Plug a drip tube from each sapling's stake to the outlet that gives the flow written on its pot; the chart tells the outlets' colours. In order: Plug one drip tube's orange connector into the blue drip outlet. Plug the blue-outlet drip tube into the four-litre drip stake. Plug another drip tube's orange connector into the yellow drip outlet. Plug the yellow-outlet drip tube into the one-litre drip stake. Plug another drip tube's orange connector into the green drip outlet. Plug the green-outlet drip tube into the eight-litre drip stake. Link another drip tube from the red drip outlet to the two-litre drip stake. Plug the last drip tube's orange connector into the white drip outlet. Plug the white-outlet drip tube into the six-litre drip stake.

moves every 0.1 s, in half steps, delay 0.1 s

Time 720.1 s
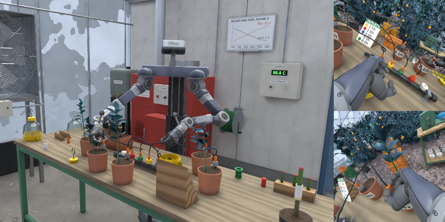C510 R412615629572542445439500421001t517535606i519558609m507544564r491541557l479540552e408580754 L493621657416554492491500600013t517473607i517433608m506457574r490460566l479461559e601595729

R505480507e491490502
R506478509e493494507
R509480514500500502500t505519488r500502499l500501499e490496508
R511482516
R513486519
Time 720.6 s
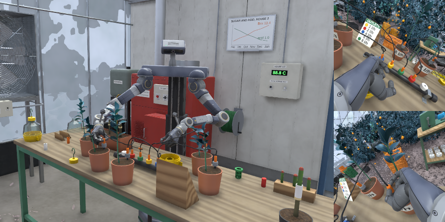C510 R414613631572543445439500421001t516535606i518558609m507545563r490543556l478542551e405580757 L493621657417555492491500600013t517473607i517433608m506457574r490460566l479461559e601596729

R513488519
R509490516
R504490509
hold
hold
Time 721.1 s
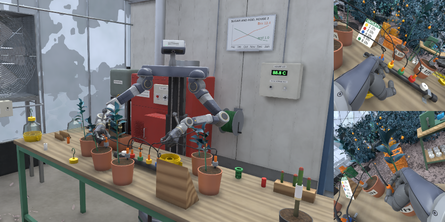C510 R416612633572542445439500421001t517535606i518558609m507545563r490543556l478542551e404580760 L493621657417555492491500600013t517473607i517433608m506457574r490460566l479461559e601596729

hold
hold
R504494509
R507496514
R509498516
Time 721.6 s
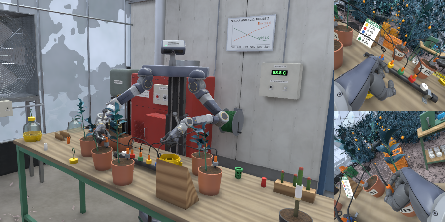C510 R417612634572542445439500421001t517535606i519558609m507545563r490543556l478542551e403580761 L493621657417555492491500600013t517473607i517433608m506457574r490460566l479461559e601596729

R509500516
R507498514
R505500513
R504502511
R504504509
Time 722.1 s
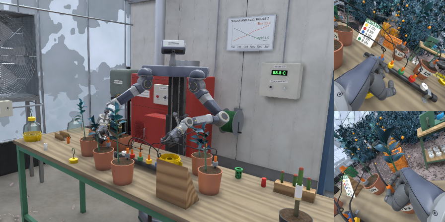C510 R418614637572542445439500421001t517535606i519558609m507545563r490543556l478542551e403582764 L493621657416554492491500600013t517473607i517433608m506457574r490460566l479461559e601596729

R501504504
R500504502
hold
hold
hold
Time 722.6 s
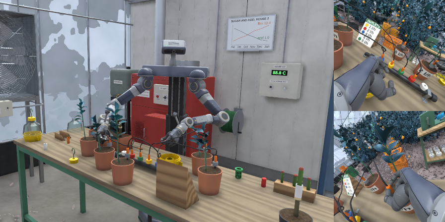C510 R419614638572542445439500421002t518534607i519557609m507545563r490543556l478542551e403582764 L493621657416554492491500600013t517473607i517433608m506457574r490460566l479461559e601595729

R498508502t502514492i502487491
Rt500504498i500497498
Rt499499500i499501500
Rt498498500i498503501
Rt499497499i500504500
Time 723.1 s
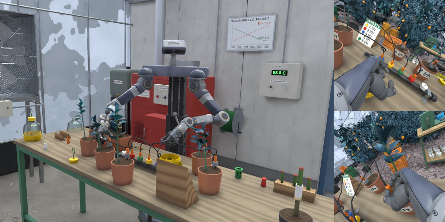C510 R419614638572542444439499421005t519532607i519558609m507545563r490543556l478542551e404582764 L493621657416554492491500600013t517473607i517433608m506457574r490460566l479461559e601595728

Rt498496499i499507500m500500501r500500501l500500501
Rt497493499i499508499m500499505r500498504l500498504
Rt497494499m500499506r500499503l500499503
R498504502m500500506r500498506l500499504
Rt498500499m500500506r500499505
